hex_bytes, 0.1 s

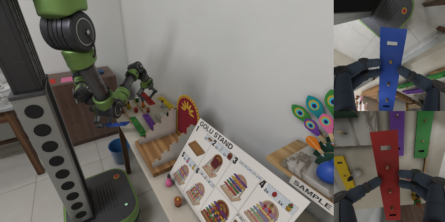R -139 551 1094, -3 100 -1, -88 -3 -47, 32, tips 0 -24 128, 12 25 131, -12 25 130. L -361 610 867, 26 94 -21, 42 8 91, 32, tips 0 24 129, 12 -25 131, -12 -25 131. Base. Camera 666, 0 51 86, 100 1 0

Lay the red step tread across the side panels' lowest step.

800800800800800800DD6800800800800800800800800800800800800800800800DD2800800800800800800800800800800800800
